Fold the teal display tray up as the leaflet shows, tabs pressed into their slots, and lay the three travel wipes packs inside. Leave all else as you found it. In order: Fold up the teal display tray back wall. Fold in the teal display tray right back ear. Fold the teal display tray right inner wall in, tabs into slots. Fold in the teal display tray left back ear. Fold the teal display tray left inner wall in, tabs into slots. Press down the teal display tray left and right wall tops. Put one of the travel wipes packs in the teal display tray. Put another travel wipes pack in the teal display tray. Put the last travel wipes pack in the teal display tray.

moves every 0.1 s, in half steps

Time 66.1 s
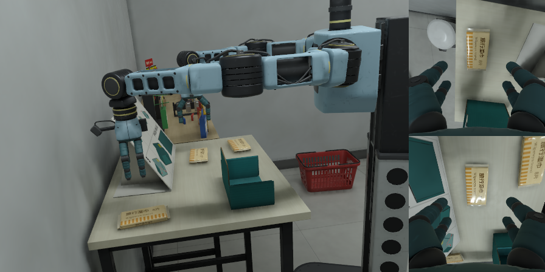C518 R482587570500600500600500502091t519447631i519554631m481553631r481447631e551534605 L445588460500600501477499597091t519553631i519446631m481446631r481553631e519530437

R504552502e498550496 L502550502e498550508
R504560502e498560496 L502560502e496560508
R504558502e498556496 L504558500e498556506
R504552502e498554496 L504550500e498554506
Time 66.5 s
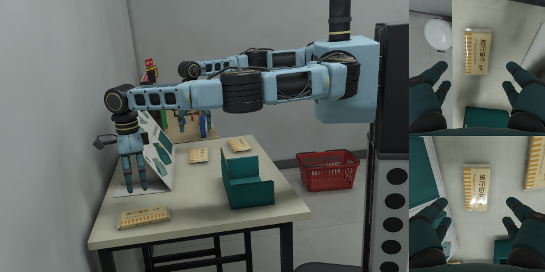C518 R482597570500600500600500502091t519447631i519554631m481553631r481447631e551543605 L445597460500600501477499597091t519553631i519446631m481446631r481553631e518539437

R504540502e498548496 L506538500e498548506
L504522502
hold
R502500500
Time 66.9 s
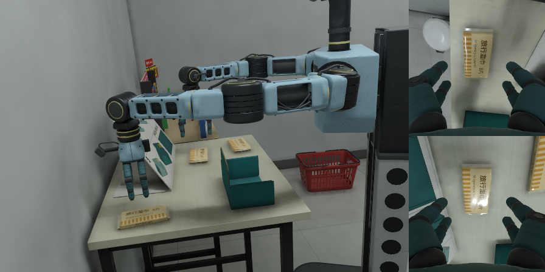C518 R482601570500600500600500502091t519447631i519554631m481553631r481447631e551549605 L445601460500600501477499597091t519553631i519446631m481446631r481553631e519545437

hold
hold
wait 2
Lt500502500i500498500m500498500r500502500
Lt500507501i500494501m500494501r500506501
